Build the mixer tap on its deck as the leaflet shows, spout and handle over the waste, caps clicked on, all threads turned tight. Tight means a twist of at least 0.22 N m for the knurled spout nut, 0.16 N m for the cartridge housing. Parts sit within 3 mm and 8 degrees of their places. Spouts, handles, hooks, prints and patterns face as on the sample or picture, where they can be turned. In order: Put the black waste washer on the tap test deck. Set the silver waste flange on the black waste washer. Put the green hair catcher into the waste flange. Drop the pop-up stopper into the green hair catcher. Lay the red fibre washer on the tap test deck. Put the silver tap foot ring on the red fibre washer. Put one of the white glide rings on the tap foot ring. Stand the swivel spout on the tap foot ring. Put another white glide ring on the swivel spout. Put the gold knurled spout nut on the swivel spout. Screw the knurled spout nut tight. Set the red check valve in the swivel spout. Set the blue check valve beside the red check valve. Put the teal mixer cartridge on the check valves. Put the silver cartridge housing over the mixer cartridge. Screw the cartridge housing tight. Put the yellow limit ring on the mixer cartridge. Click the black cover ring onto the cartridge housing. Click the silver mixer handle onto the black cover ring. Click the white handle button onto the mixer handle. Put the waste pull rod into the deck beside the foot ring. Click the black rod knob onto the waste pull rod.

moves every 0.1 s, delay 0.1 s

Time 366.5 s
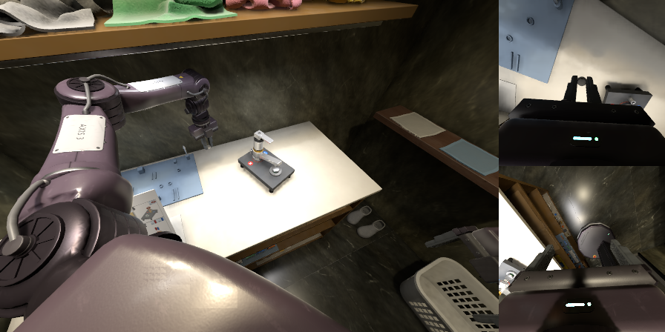C550 R602600261500600500503500400110e619523189 L455633392500600500574500568016e422545329

L547483516e554493514
L547482513e555496510
L546480510e556498506
L544475505e552492501
L542472498e547488497
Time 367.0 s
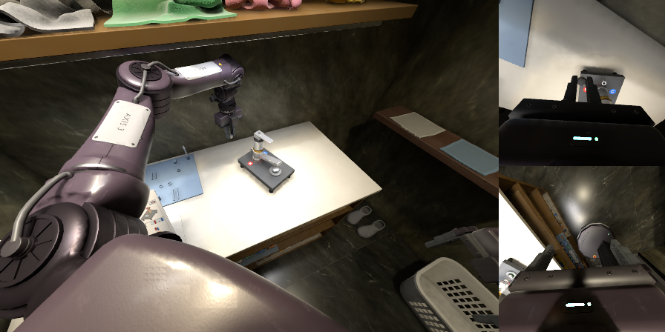C550 R602601261500600500503500400110e619523189 L483623401500600500574500568016e453540334

L540469495e543484493
L537472492e540486491
L534481488
L531492484
L525497485
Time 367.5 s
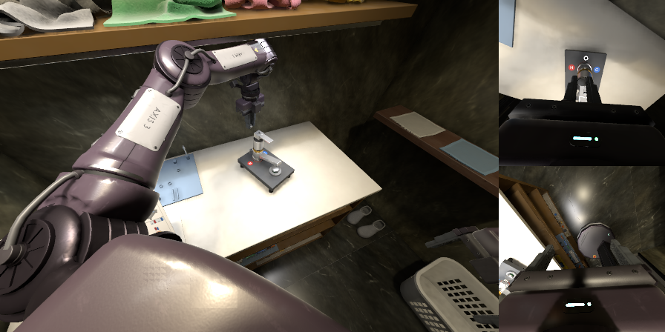C550 R602600260500600500503500400110e619523189 L503611398500600500573500568016e469533331

L522495485
L517496486e510498497
L514497486
L506498489
L500500496
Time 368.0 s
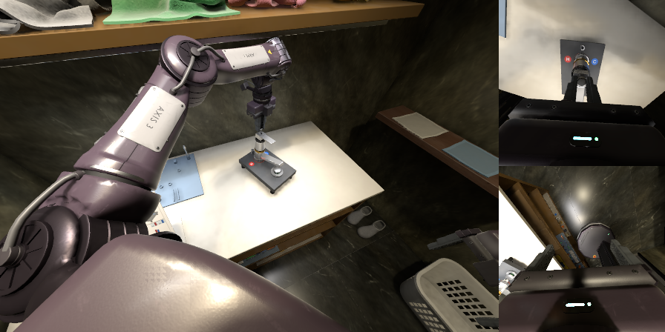C550 R603600259500600500503500400110e620524185 L512612393500600499574501568016e471531328

hold
hold
hold
L496501498
L496502498
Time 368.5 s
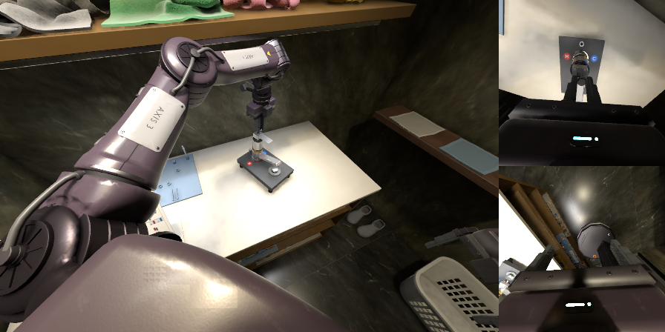C550 R602601260500600500503500400110e618523189 L511612394500600500574500568016e469532331

hold
hold
hold
hold
hold
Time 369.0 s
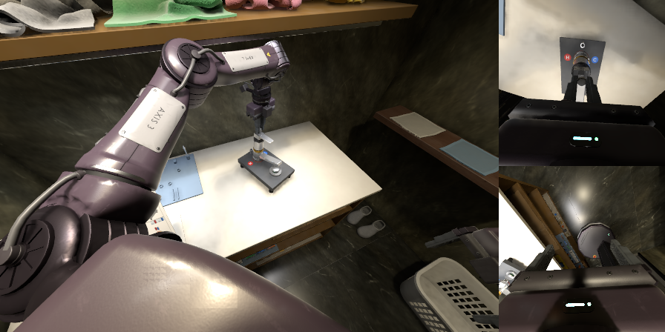C550 R602601261500600500503500400110e619523189 L511612395500600500574500568016e470532331

hold
L496500498
L495500497
hold
hold
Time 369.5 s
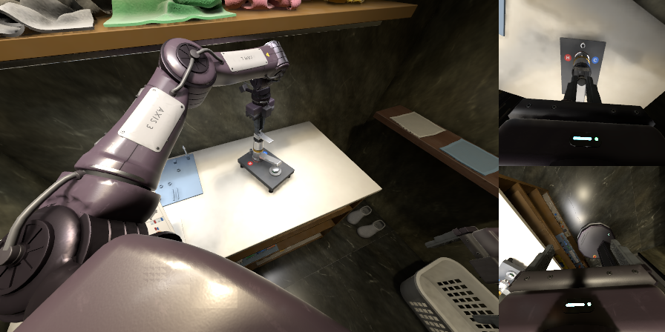C550 R602601261500600500503500400110e619523189 L510612394500600500574500568016e469532331

hold
L499503498
L499505498
L499505499
L499503499
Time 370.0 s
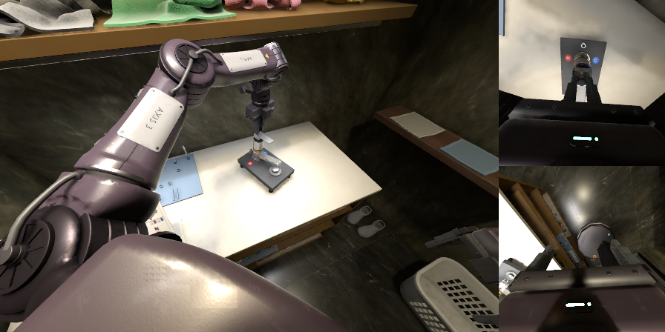C550 R602601261500600500503500400110e619523189 L510614394500600500574500568016e469532331

hold
hold
L498500498
hold
hold
L498502498
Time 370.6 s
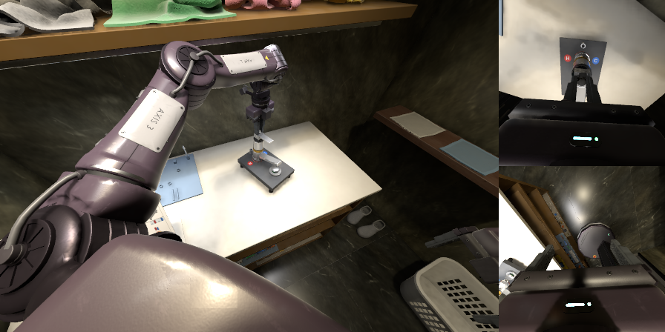C550 R602601261500600500503500400110e619523189 L510615394500600500574500568016e469533331

L498504498
L499505498
L499507498
L498509498
L498512499
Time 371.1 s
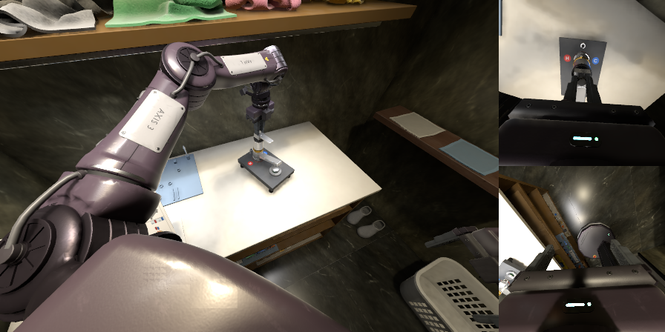C550 R602601261500600500503500400110e619523190 L511615395500600501573499568016e469534332

L498514499
L499515499
hold
L499501501500500500500
L499501500
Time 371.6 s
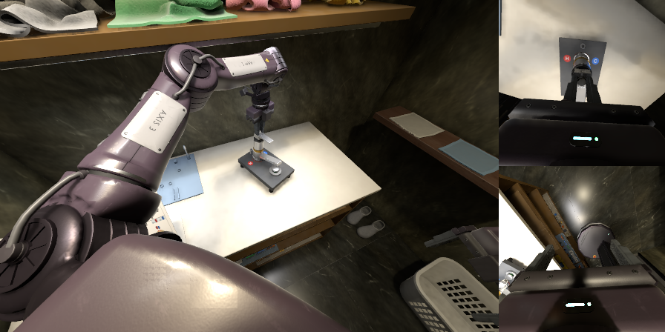C549 R603601262500600500503500400110e619523191 L511616396500600501573499568016e470534333

hold
hold
hold
L498501499500500500500
L498501499500500500510
